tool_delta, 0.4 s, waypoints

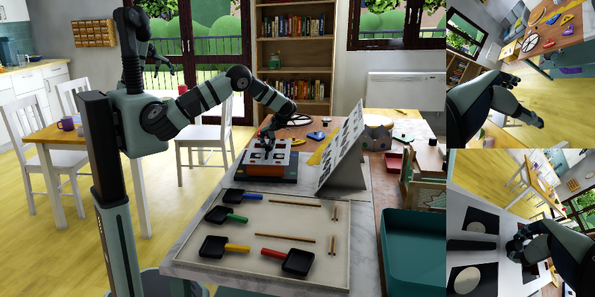R 158 567 1479, 0 100 0, -64 0 77, 24, tips 13 19 104, 20 55 106, 5 57 105, -8 34 55. L -317 317 1913, 0 100 0, -86 0 -52, 81, tips 13 10 103, 18 -89 104, 3 -89 105, -11 -90 102. Base. Camera 1518, -2 36 93, 100 5 0

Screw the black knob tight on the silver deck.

R499500500500500576483t501513497i499494498m500492498r500500497 L500500500500500500500 B500500500
